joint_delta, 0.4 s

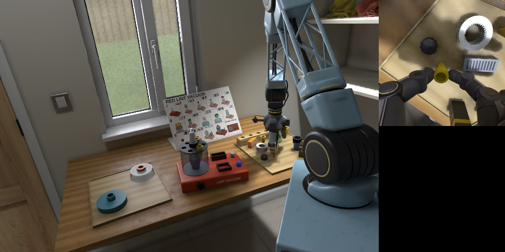R joints 52 34 -15 121 18 26 10, 295 -495 67, 0 -1 -100, 0 -100 1, 21, tips 0 -24 175, 30 116 164, 0 20 177, -30 116 165. Torso joints 506. Base. Camera 119 649 699, 44 -80 -40, -89 -44 -10

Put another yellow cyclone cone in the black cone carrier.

R452452474506480543540485t500507498i500487509m500490497r500490506 B500500500
